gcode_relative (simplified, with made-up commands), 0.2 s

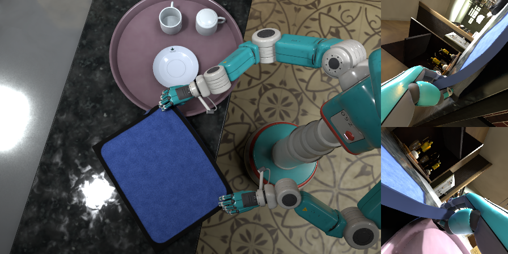R 472 -308 1054, 63 -13 -77, 75 -16 64, 1, tips 11 28 80, 14 39 83, 3 39 83, -8 33 80, -18 35 72. L 469 -12 1054, 60 -24 -76, -71 29 -65, 1, tips 10 -29 81, 14 -40 83, 2 -39 83, -8 -33 80, -19 -34 72. Camera 544 -55 1995, -11 -18 -98, -85 52 0

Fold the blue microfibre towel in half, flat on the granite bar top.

T1 G91 G1 X0.2 Y-1.3 Z0.1 A0.0 B0.0 C0.0 S0.0
T2 G91 G1 X0.0 Y0.0 Z0.0 A0.0 B0.0 C0.0 S0.0
